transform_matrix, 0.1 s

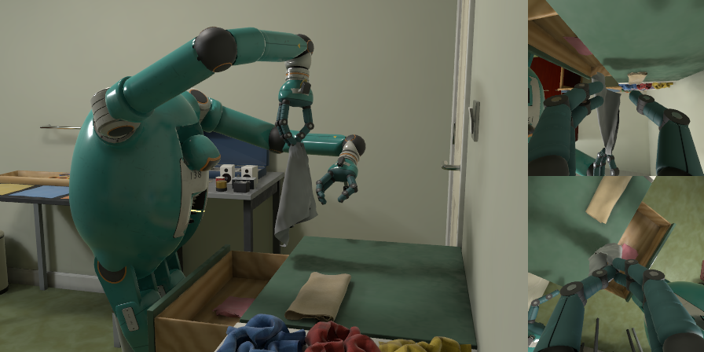R 432 -91 1134, 0 -28 -96, -83 -54 16, 0, tips 0 -9 146, 12 3 148, -12 4 146. L 500 106 949, -15 -84 -53, 98 -20 5, 36, tips 0 28 145, 12 -26 147, -12 -25 146. Base. Camera 758 -1509 1299, -27 95 -17, 96 27 -1
right matrix: 0.563 -0.826 0.002 0.432 -0.792 -0.541 -0.282 -0.091 0.234 0.158 -0.959 1.134; gripper: 0.000; thumb: 0.000 -0.009 0.146; index: 0.012 0.003 0.148; middle: -0.012 0.004 0.146
left matrix: 0.150 0.978 -0.148 0.500 0.509 -0.204 -0.836 0.106 -0.848 0.050 -0.528 0.949; gripper: 0.036; thumb: 0.000 0.028 0.145; index: 0.012 -0.026 0.147; middle: -0.012 -0.025 0.146
base: 0.000 0.000 0.000

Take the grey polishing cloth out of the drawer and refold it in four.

right matrix: 0.591 -0.807 0.011 0.432 -0.772 -0.569 -0.282 -0.091 0.234 0.158 -0.959 1.135; thumb: 0.000 0.005 0.139; index: 0.012 -0.010 0.142; middle: -0.012 -0.005 0.142
left matrix: 0.162 0.972 -0.170 0.498 0.497 -0.229 -0.837 0.101 -0.852 0.052 -0.520 0.951; gripper: 0.032; thumb: 0.000 0.025 0.145; index: 0.012 -0.023 0.147; middle: -0.012 -0.024 0.146
